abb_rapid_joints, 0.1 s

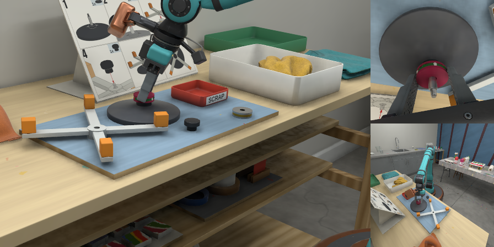R joints 0 -1 113 0 49 0, 697 0 66, 34 0 -94, 0 100 0, 47. Camera 456 1260 466, 11 -93 -34, -99 -13 5
MoveAbsJ [0.0,-1.4,112.7,0.0,48.7,0.1], vmax, fine, tool0;
g_MoveTo 47.0;

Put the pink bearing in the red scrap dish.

MoveAbsJ [0.0,-2.3,110.3,0.0,51.9,0.1], vmax, fine, tool0;
g_MoveTo 37.5;
